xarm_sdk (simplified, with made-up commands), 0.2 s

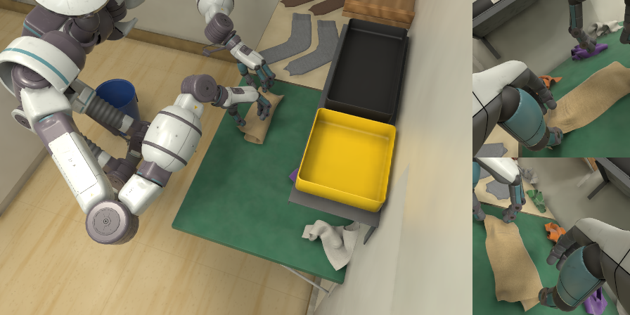R 691 18 899, 26 4 -96, 74 63 23, 45, tips 21 25 153, 30 91 155, 6 91 155. L 664 205 857, 38 -12 -92, -88 26 -40, 35, tips 21 -30 153, 30 -86 155, 6 -86 155. Base. Camera 931 -805 1918, -19 53 -83, 95 32 -1
right.set_servo_cartesian([691.2, 17.8, 899.0, 166.6, 7.8, 128.3])
right.set_gripper_position(323)
right.move_thumb(21.1, 25.4, 153.3)
right.move_index(29.9, 91.0, 154.7)
right.move_middle(5.9, 91.2, 154.5)
left.set_servo_cartesian([664.2, 204.6, 856.8, -156.5, -0.6, -106.4])
left.set_gripper_position(250)
left.move_thumb(21.0, -30.5, 153.5)
left.move_index(30.0, -85.9, 154.5)
left.move_middle(5.6, -86.0, 154.8)
base.move(0.0, 0.0, 0.0)

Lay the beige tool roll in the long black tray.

right.set_servo_cartesian([694.4, 19.4, 900.1, 168.7, 5.6, 125.1])
right.set_gripper_position(357)
right.move_thumb(21.1, 23.7, 153.2)
right.move_index(29.9, 92.3, 154.7)
right.move_middle(5.9, 92.5, 154.5)
left.set_servo_cartesian([671.1, 206.5, 865.6, -160.1, -0.6, -104.3])
left.set_gripper_position(277)
left.move_thumb(21.1, -29.1, 153.5)
left.move_index(30.0, -87.4, 154.5)
left.move_middle(5.6, -87.9, 154.8)
base.move(0.2, 0.1, 0.0)
